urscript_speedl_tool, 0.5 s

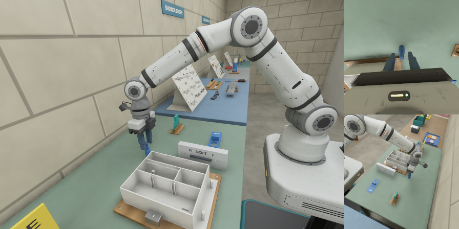R -130 355 518, 0 100 0, 42 0 91, 35. Camera 424, -3 42 91, 100 8 0

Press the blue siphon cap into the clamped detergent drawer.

speedl(in_tool([0.000, 0.000, 0.000, 0.00, 0.00, 0.00]), a=5)
rq_move(239)
